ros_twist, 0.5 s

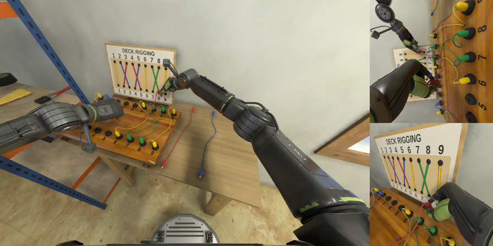R 692 125 162, 4 71 -70, 100 -7 -2, 4, tips 15 34 123, 16 60 125, 7 45 63, -10 43 56, -22 41 51. L 502 303 160, 61 40 -69, -54 84 1, 3, tips 17 -34 124, 16 -60 125, 7 -45 63, -10 -43 56, -22 -42 50. Base. Head 0 46. Camera 103 0 525, 69 0 -72, 0 -100 0

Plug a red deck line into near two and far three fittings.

right_twist: {linear: {x: 0.000, y: 0.002, z: 0.000}, angular: {x: 0.00, y: 0.00, z: 0.00}}
right_gripper: {position: 0.000}
right_thumb: {thumb_x: 0.000, thumb_y: 0.000, thumb_z: 0.000}
right_index: {index_x: 0.000, index_y: 0.000, index_z: 0.000}
right_middle: {middle_x: 0.000, middle_y: 0.000, middle_z: 0.000}
right_ring: {ring_x: 0.000, ring_y: 0.000, ring_z: 0.000}
right_little: {little_x: 0.000, little_y: 0.000, little_z: 0.000}
left_twist: {linear: {x: -0.001, y: 0.002, z: 0.000}, angular: {x: 0.00, y: 0.00, z: 0.00}}
left_gripper: {position: 0.000}
left_thumb: {thumb_x: 0.000, thumb_y: 0.000, thumb_z: 0.000}
left_index: {index_x: 0.000, index_y: 0.000, index_z: 0.000}
left_middle: {middle_x: 0.000, middle_y: 0.000, middle_z: 0.000}
left_ring: {ring_x: 0.000, ring_y: 0.000, ring_z: 0.000}
left_little: {little_x: 0.000, little_y: 0.000, little_z: 0.000}
cmd_vel: {linear: {x: 0.082, y: 0.239}, angular: {z: 0.061}}
head: {pan: 0.00, tilt: 0.00}
